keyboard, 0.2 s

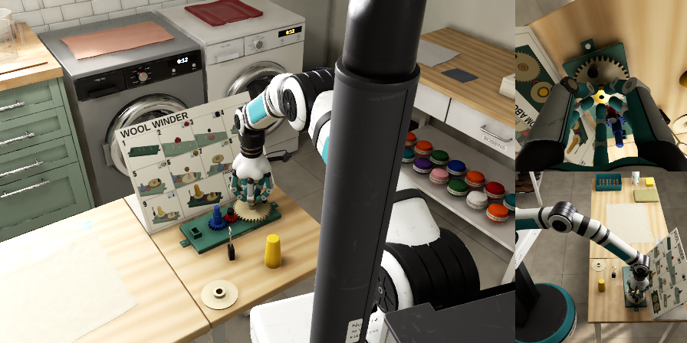R -18 890 1094, 0 100 0, -64 0 -77, 26, tips 0 -20 145, 19 -7 145, 12 17 145, -13 17 146, -19 -6 145. Base. Camera 960, 0 59 81, 100 0 0

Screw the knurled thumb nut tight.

> r1 q23 z3 thumb 0 -2 2 index 1 0 1 middle 1 1 1 ring -1 1 1 little -3 -1 1
